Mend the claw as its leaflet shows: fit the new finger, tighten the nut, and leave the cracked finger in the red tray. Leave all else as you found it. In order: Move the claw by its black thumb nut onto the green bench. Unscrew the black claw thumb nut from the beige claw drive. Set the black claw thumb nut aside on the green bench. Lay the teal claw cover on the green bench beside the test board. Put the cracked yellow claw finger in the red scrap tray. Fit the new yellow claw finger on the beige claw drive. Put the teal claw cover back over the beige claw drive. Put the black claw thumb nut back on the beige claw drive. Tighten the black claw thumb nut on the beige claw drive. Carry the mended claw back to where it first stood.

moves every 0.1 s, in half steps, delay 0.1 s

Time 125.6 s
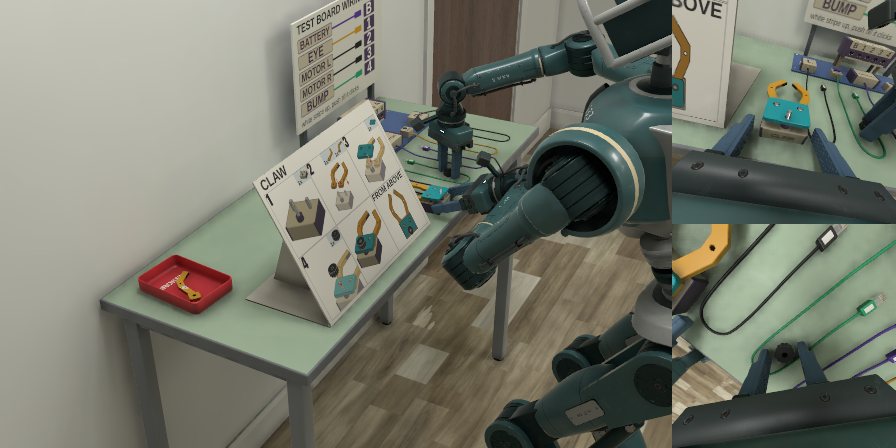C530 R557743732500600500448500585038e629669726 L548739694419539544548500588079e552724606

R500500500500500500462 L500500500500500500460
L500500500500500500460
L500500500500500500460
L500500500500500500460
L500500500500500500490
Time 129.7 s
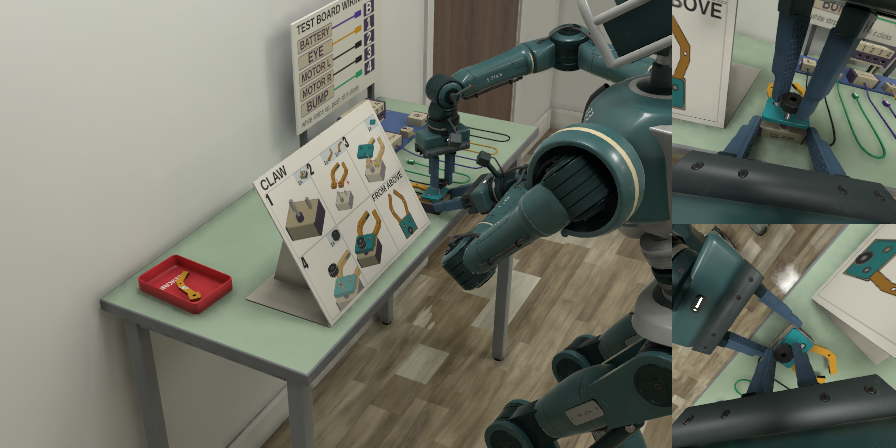C530 R548730694500600500409500459024e618663720 L548739694419539544548500588063e552725607

R498506501
R500508500
R500508500
hold
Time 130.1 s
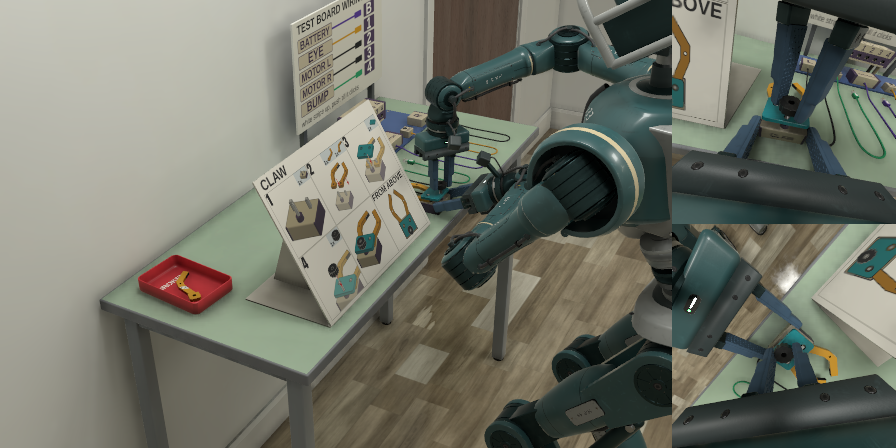C530 R548731694500600500409500459024e617663719 L548739694419539544548500588063e552725607

hold
hold
R500502500
R500506500
R500510500
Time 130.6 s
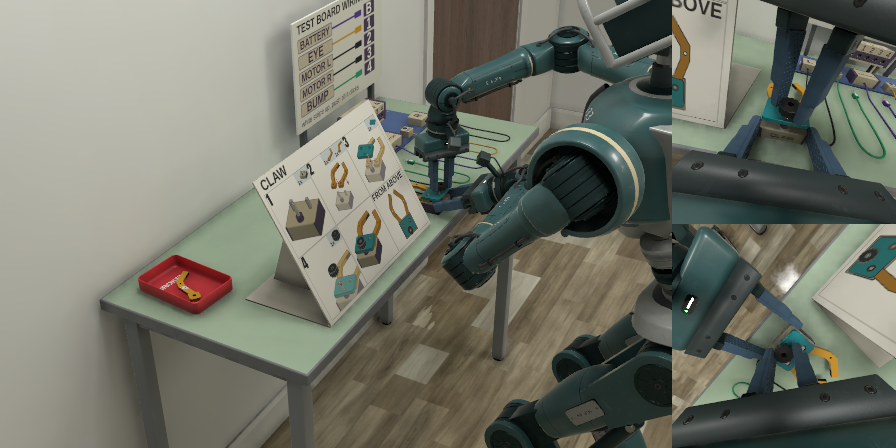C530 R548732694500600500409500459024e617664719 L548739694419539544548500588063e552725607

R500510500
hold
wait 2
R500504500500506500500
R500504500500544500500
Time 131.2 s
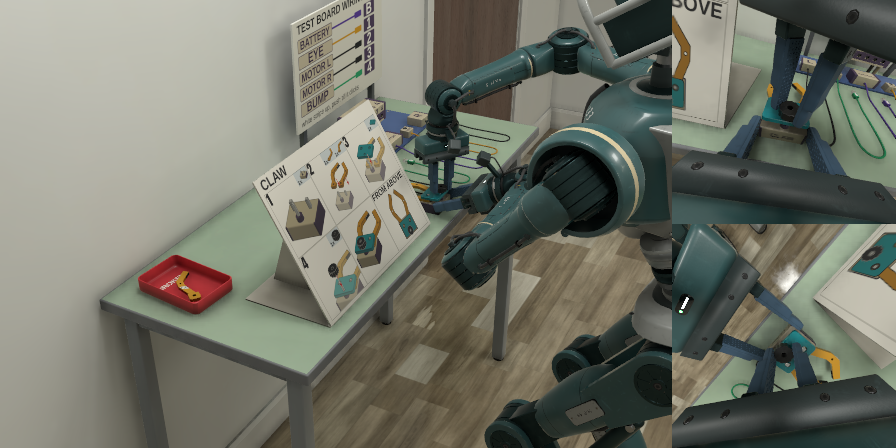C530 R548733694500600500409500459024e617664719 L548739694419539544548500588063e552725606

R500504500500586500500
R500504500500610500500
R500504500500614500500e499490498
R500504500500614500500
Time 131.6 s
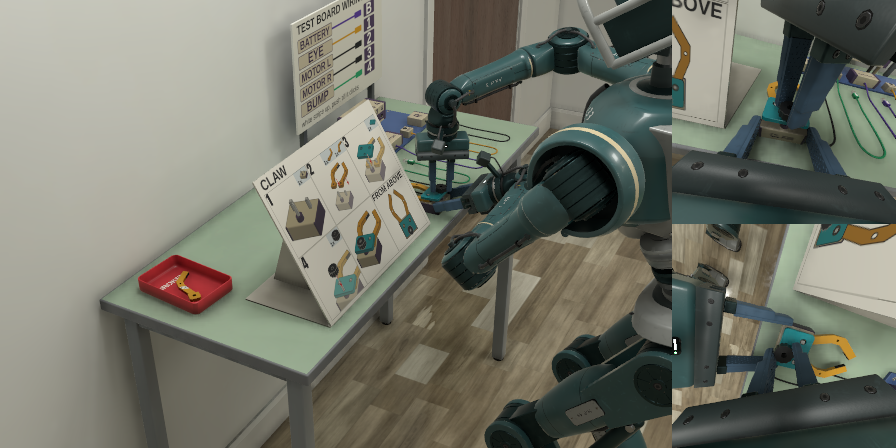C530 R548733694500600500400500508024e617664719 L548739694419539544548500588063e552725606

R499504498500614500500
R499504498500614500500
R499504498500614500500
R500504500499614498500
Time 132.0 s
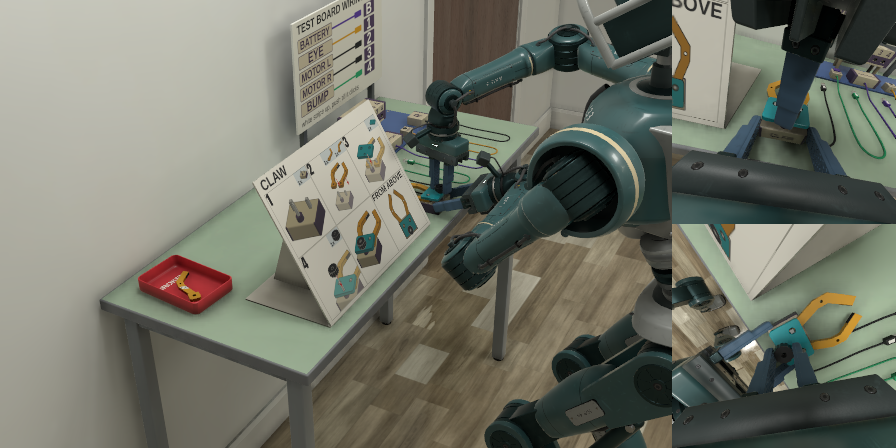C530 R548733694500600500438500578024e617663719 L548739694419539544548500588063e552725607

R500504500499614498500
R500504500499614498500
R500504500500616500500e499492498
R498504501500616500500
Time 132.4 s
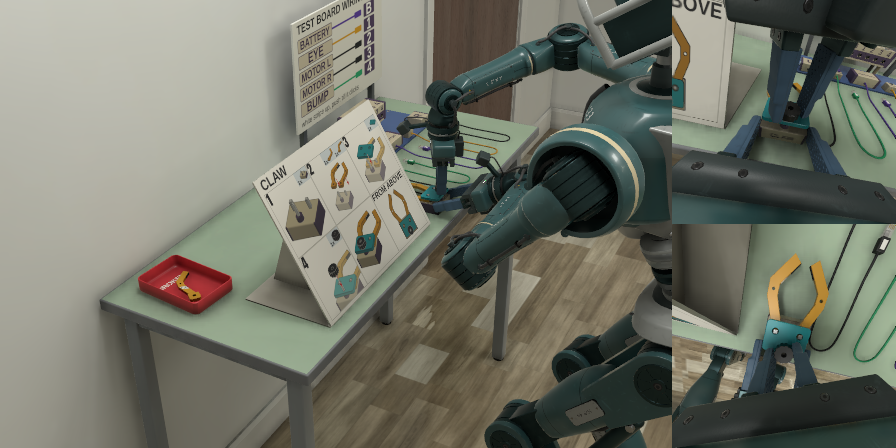C530 R548733694500600500514500599024e617662719 L548739694420540544548500588063e552725607

R498504501499614498500
R498504501499614498500
R498504501500614500500
R500504500500614500500e498488497
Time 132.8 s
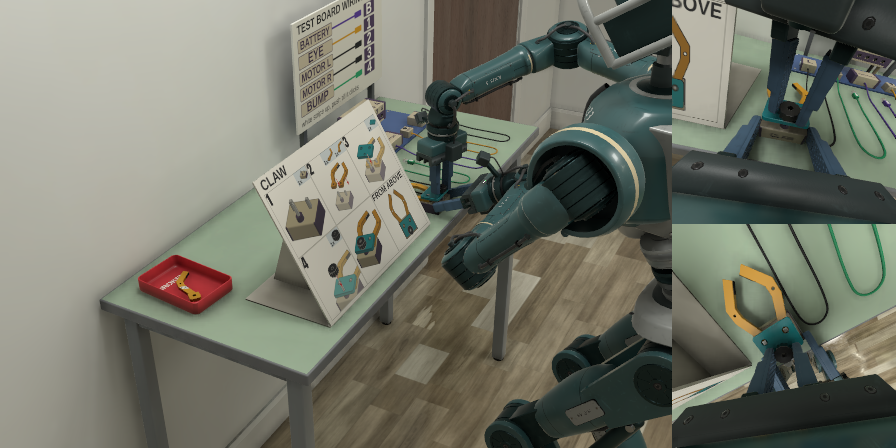C530 R548733694500600500582500557024e617661719 L548739694420539544548500588063e552724607

R500504500500614500500
R500504500499614498500
R500504500499614498500
R500504500499614498500
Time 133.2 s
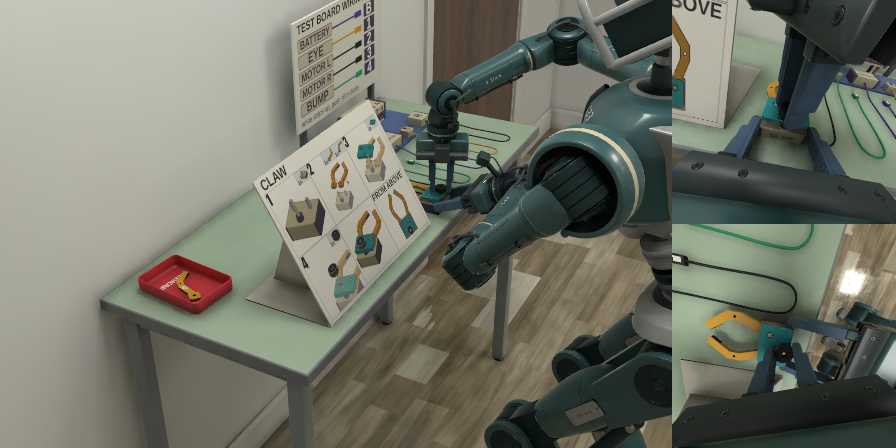C530 R548733694500600500598500479024e616658718 L548739694419539544548500588063e552725607

R501504502499608498500
R501504502499570498500
hold
R500504500500506500500
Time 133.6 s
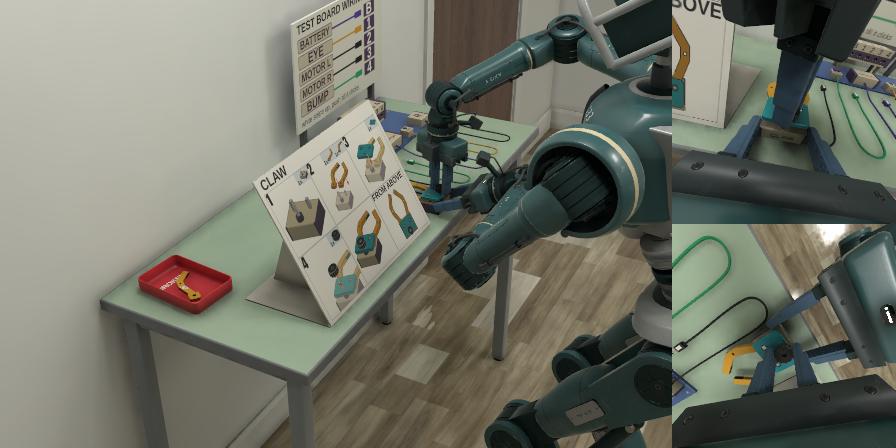C530 R548733694500600500561500420024e616657718 L548739694419539544548500588063e552725607

hold
hold
R500504500499500498515
R500504500499500498511
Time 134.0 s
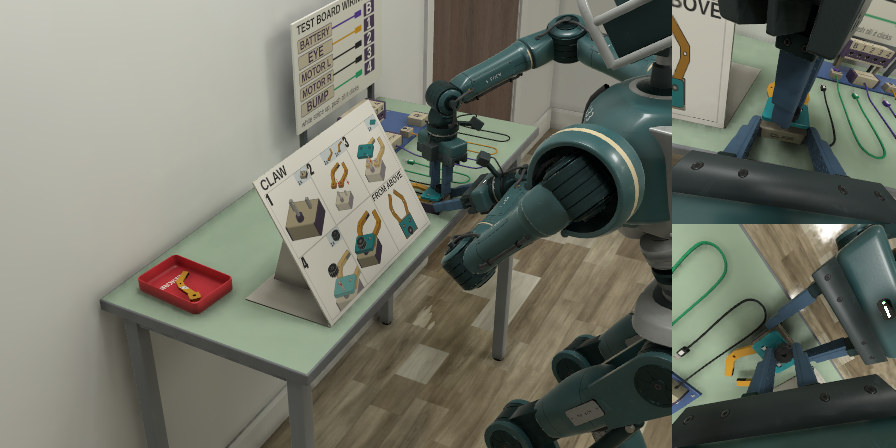C530 R548733694500600500560500420025e616657718 L548739694419539544548500588063e552725607

hold
hold
hold
hold
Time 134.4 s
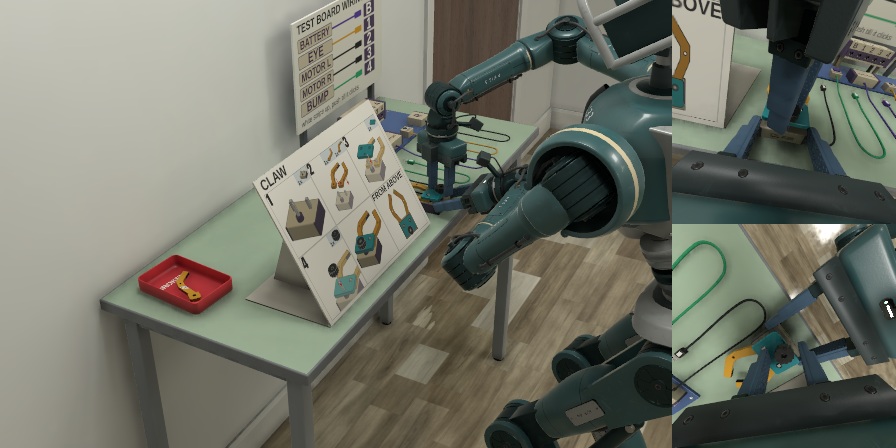C530 R548734694500600500560500420039e616657718 L548739694420539544548500588063e552725607

hold
hold
R501500502501492502500
R501500502501454502500
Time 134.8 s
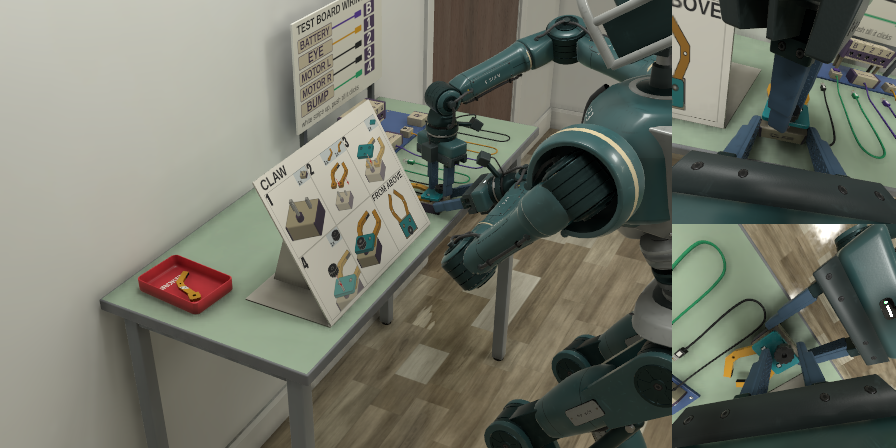C530 R548734694500600500560500420035e616657718 L548739694420539544548500588063e552725607

R500500500500414500500
R499500498500392500500
R500500500500388500500
R501500502500388500500
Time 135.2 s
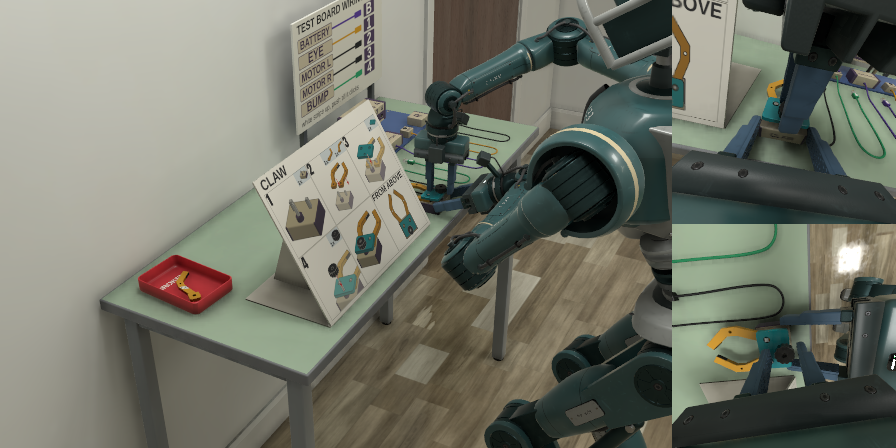C530 R548733694500600500595500470035e616659718 L548739694420539544548500588063e552725607

R500500500500388500500e500500500
R500500500500386500500
R499500498501386502500
R500502500498388501500
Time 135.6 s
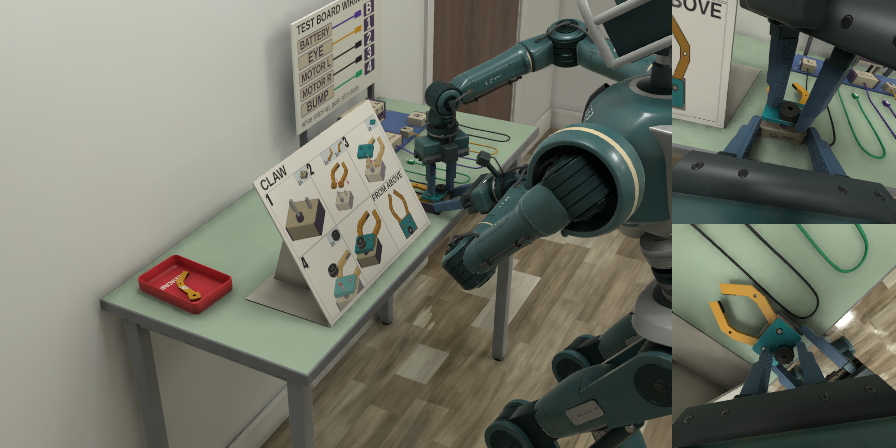C530 R548733694500600500587500549035e616660718 L548739694420539544548500588063e552724607

R500500500498388501500
R500500500500386500500
R502500499501386502500
R500500500501388502500
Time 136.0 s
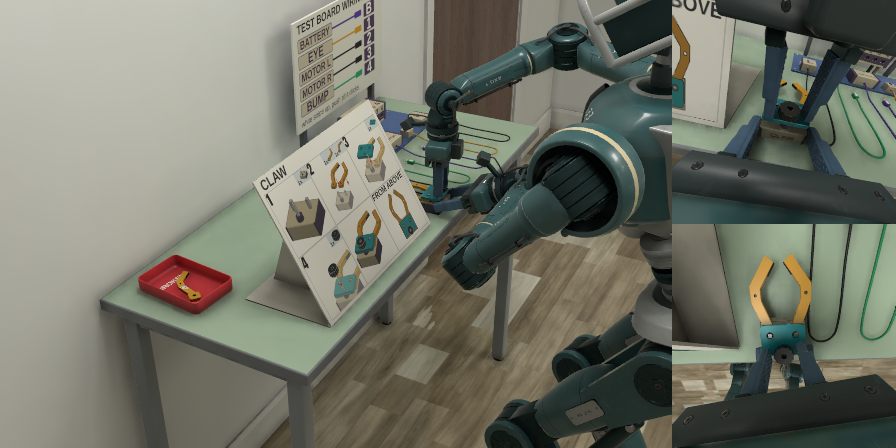C530 R548733694500600500514500599035e617662719 L548739694420539544548500588063e552725606

R500500500500388500500
R500500500500388500500
R500500500500386500500
R500500500498386501500
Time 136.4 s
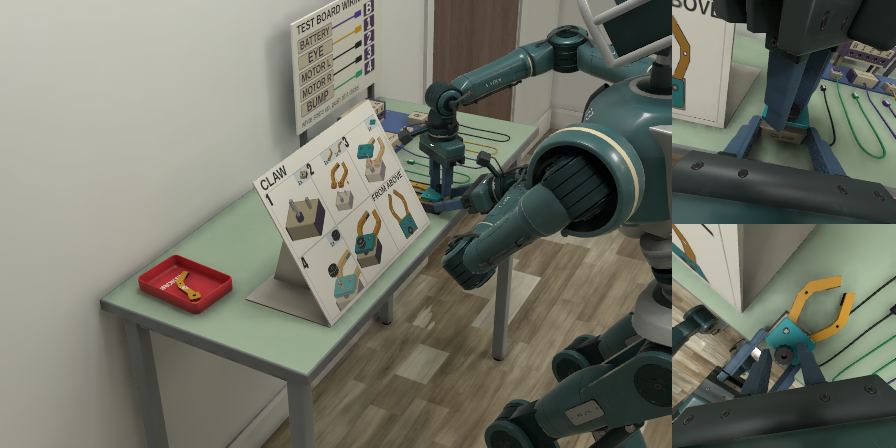C530 R548733694500600500446500584035e617663719 L548739694420539544548500588063e552725606

R500500500498388501500e500496500
R501500502501388502500
R500498500501388502500
R500500500500388500500
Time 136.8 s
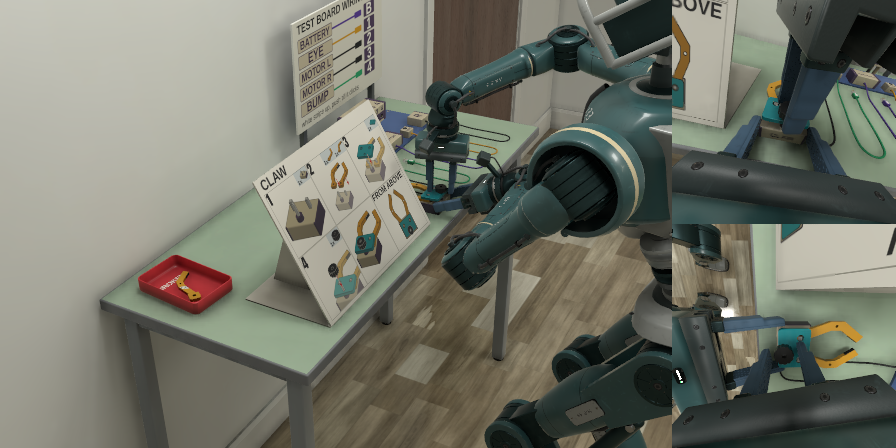C530 R548733694500600500400500508035e617663719 L548739694420539544548500588063e552725606

R498500501500394500500
R500500500500432500500
R500500500500474500500
hold
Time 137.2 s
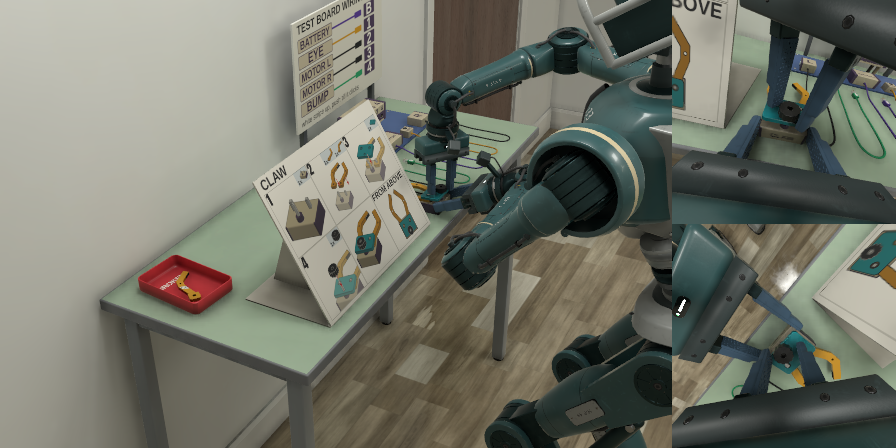C530 R548733694500600500409500459035e617664719 L548739694419539544548500588063e552725606

hold
R500500500500500500465
hold
hold
hold
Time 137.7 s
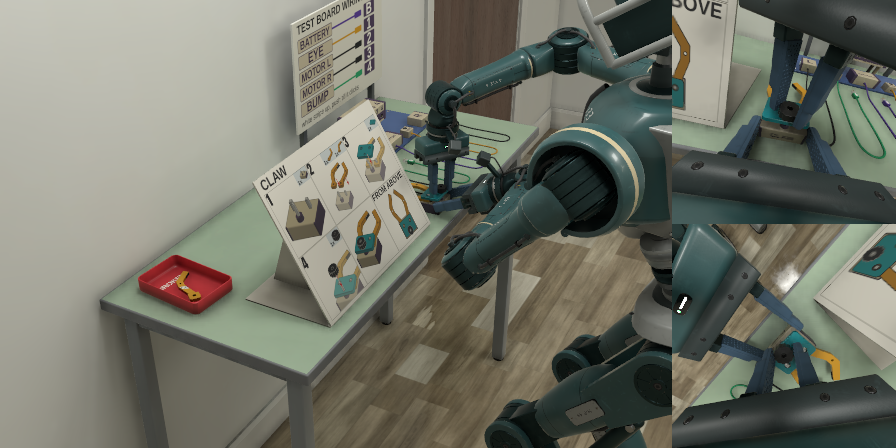C530 R548733694500600500409500458026e617664719 L548739694419539544548500588063e552725606

R500500500500508500500
R500500500500546500500
R500500500500588500500
R500500500500608500500
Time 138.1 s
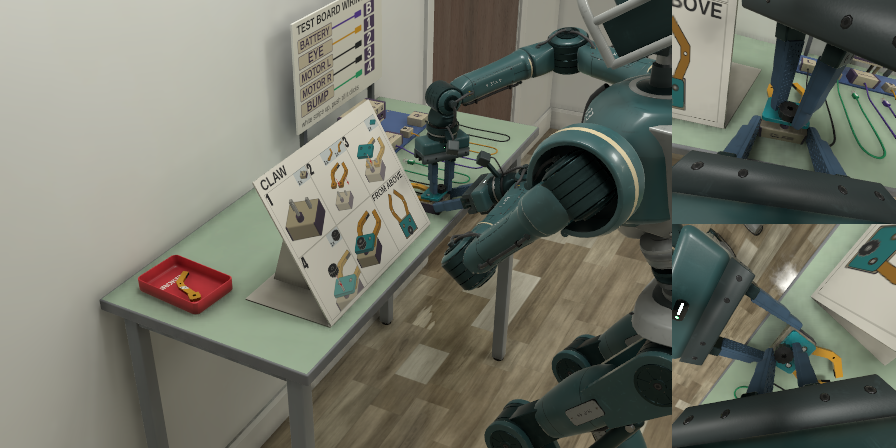C530 R548733694500600500405500470025e617664719 L548739694419539544548500588063e552725606

R500500500500612500500
R500500500499612498500
R500500500499614498500e495490497
R500500500499614498500
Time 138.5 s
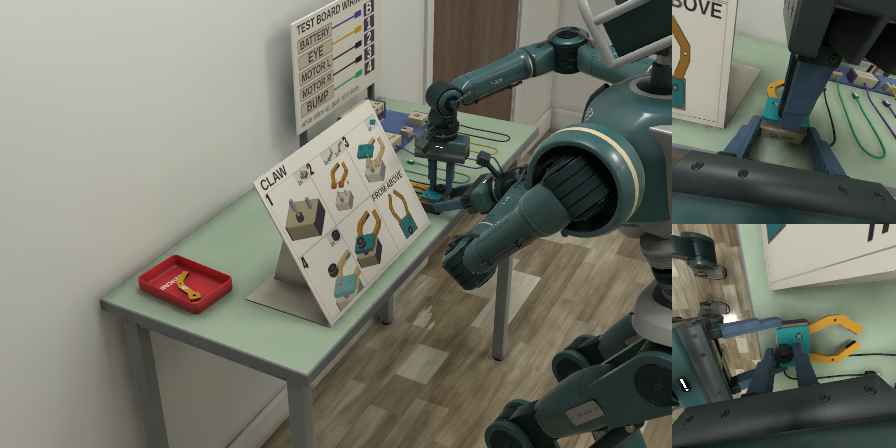C530 R548733694500600500417500556025e617663719 L548739694420540544548500588063e552724607

R500500500500612500500
R500500500500612500500
R500500500499614498500
R499500498499614498500
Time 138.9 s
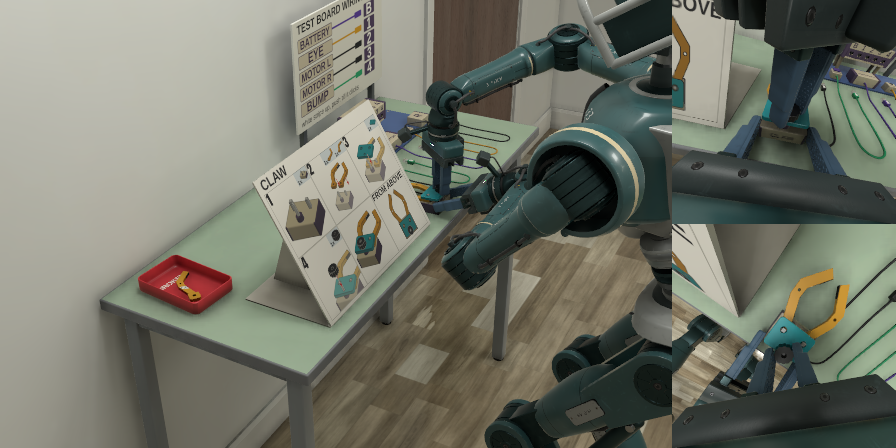C530 R548733694500600500474500597025e617662719 L548739694420540544548500588063e552724607

R499500498499612498500
R500500500500612500500
R500500500500614500500e499492498
R500500500498614501500
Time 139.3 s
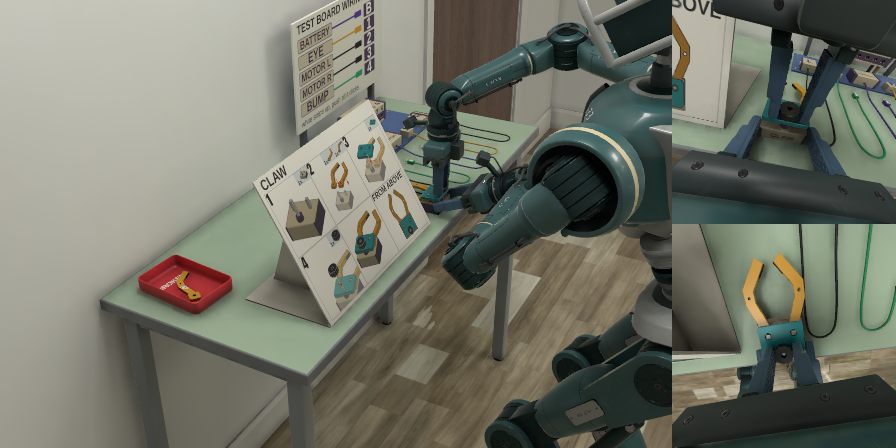C530 R548733694500600501553499585025e617662719 L548739694420540544548500588063e552724607

R500500500497612500500
R500500500499612498500e498490497
R498502501499614498500
R498502501500614500500
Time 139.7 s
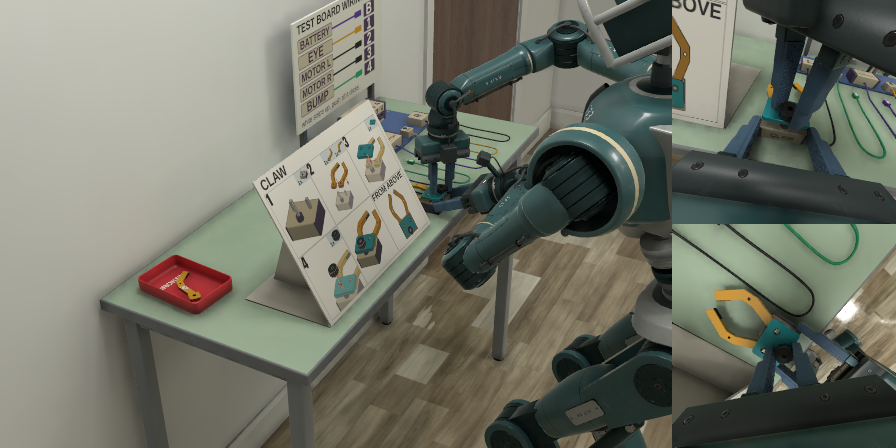C530 R548733694500600500598500519025e616660719 L548739694419539544548500588063e552724607

R500500500500612500500
R500500500500612500500
R500500500500606500500
R500500500500568500500
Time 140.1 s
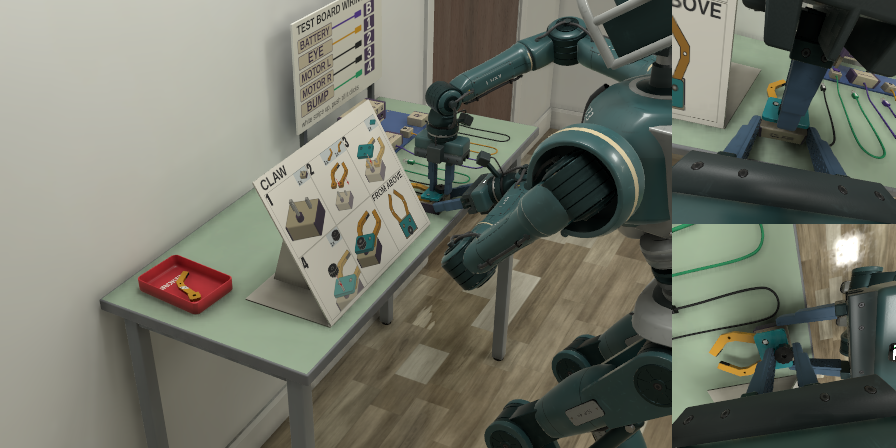C530 R548733694500600500581500441025e616658718 L548739694420539544548500588063e552725607

R500500500500526500500
hold
hold
R500500500500500500515
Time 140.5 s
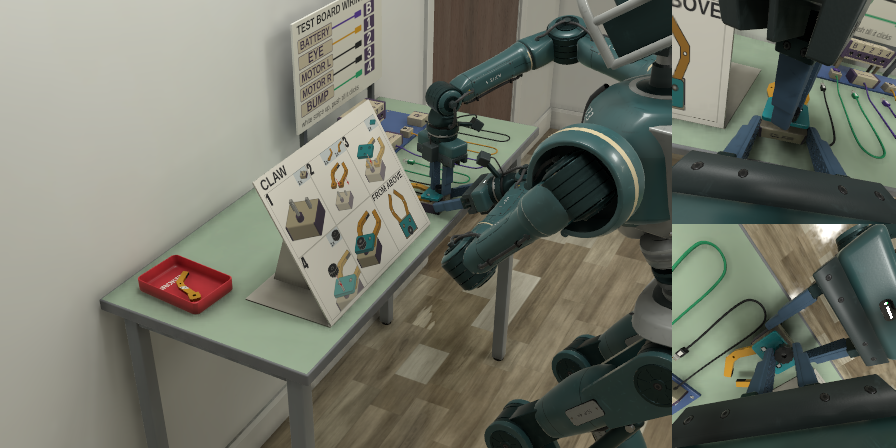C530 R548734694500600500560500420025e616658718 L548739694420539544548500588063e552725607

R500500500500500500510
hold
hold
R500500500500492500500
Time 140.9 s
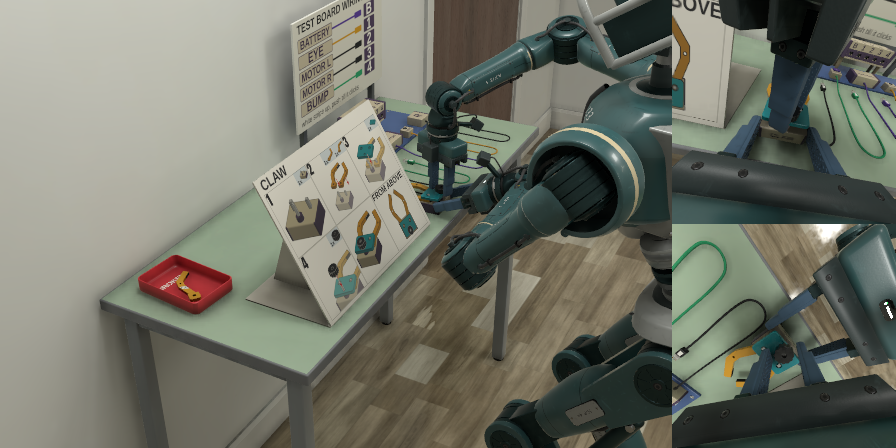C530 R548734694500600500560500420035e616658718 L548739694420539544548500588063e552725607

R500500500500454500500
R500500500500414500500e500500500
R500502500500392500500
R500500500500388500500
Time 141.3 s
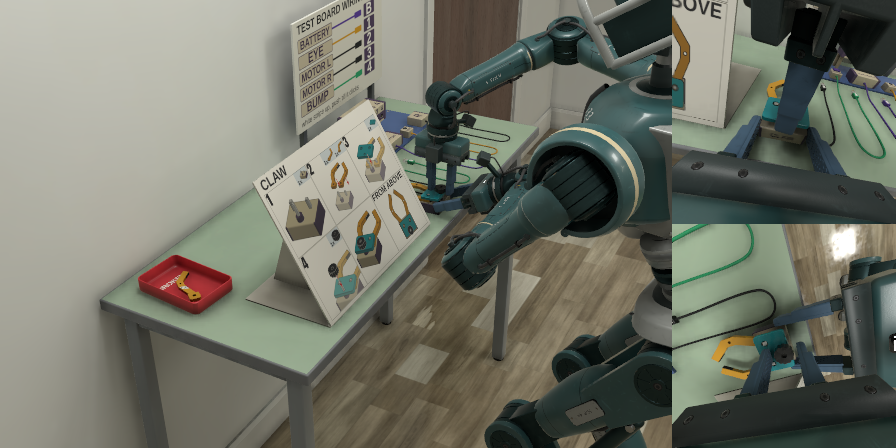C530 R548733694500600500587500451035e616658718 L548739694420539544548500588063e552725607

R500500500500388500500
R500500500500388500500
R500500500500386500500
R500500500500386503500
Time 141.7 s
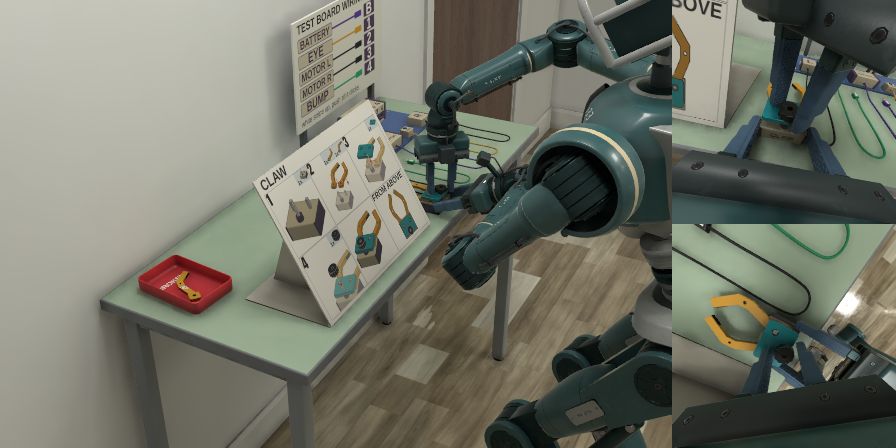C530 R548734694501600500596499530035e616660718 L548739694420539544548500588063e552725606

R500500500500388503500
R500500500500388500500
R500500500500386500500
R500500500501386502500
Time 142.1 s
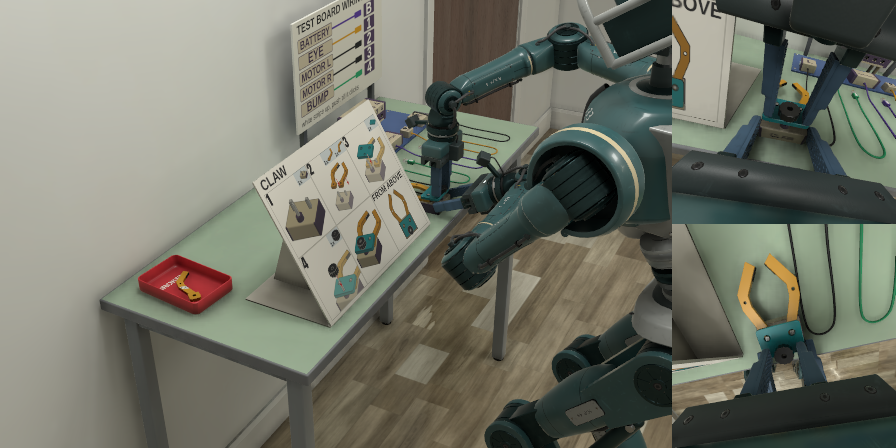C530 R548734694500600500544500590035e617662719 L548739694419539544548500588063e552725606

R500500500501388502500
R500500500500388500500e499496498
R500500500500388500500
R500498500500388500500
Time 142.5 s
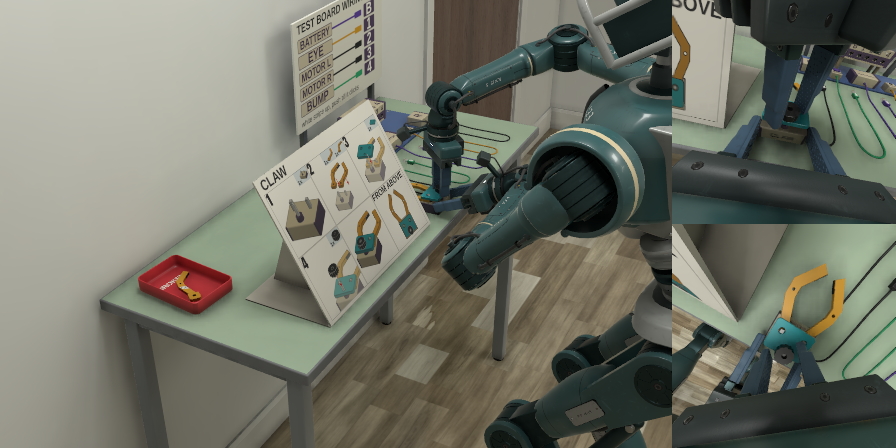C530 R548734694500600500464500593035e617663719 L548739694419539544548500588063e552725607

R500498500500386500500
R501500502500386500500
R500502500498388501500
R500500500498388501500
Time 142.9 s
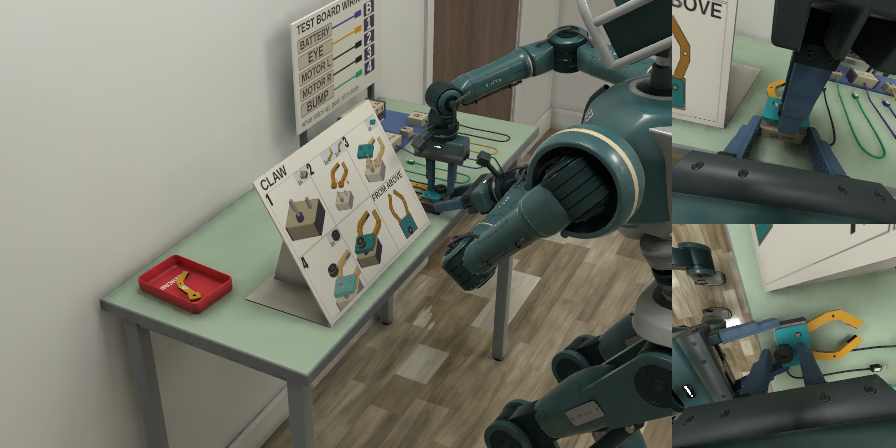C530 R548733694500600500407500537035e617663719 L548739694419539544548500588063e552725607

R498500501501388502500
R500500500501394502500
R500500500500432500500
R500500500500474500500
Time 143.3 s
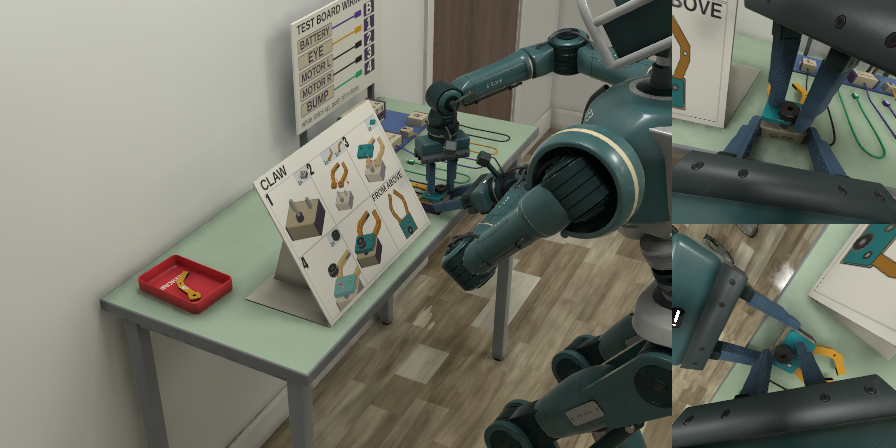C530 R548733694500600500407500463035e617665720 L548739694419539544548500588063e552725607

hold
hold
R500500500500500500465
hold
hold
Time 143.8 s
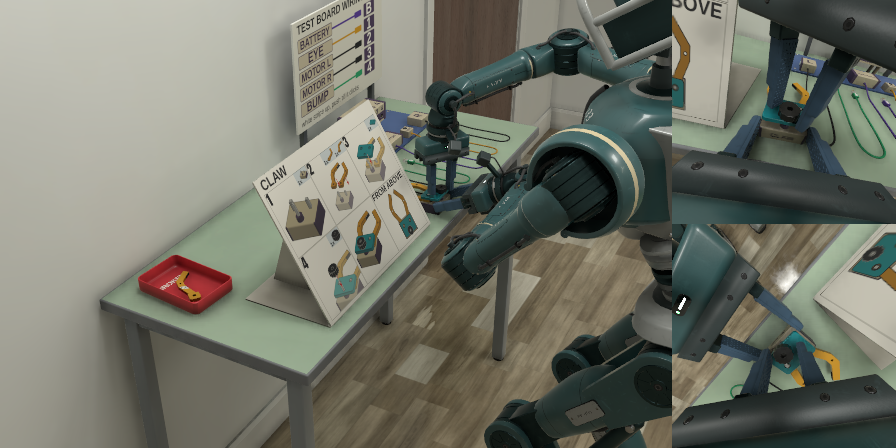C530 R548733694500600500409500458033e617665720 L548739694419539544548500588063e552725607

hold
R500500500500508500500
R500500500499546498500
R500500500499586498500e499490498
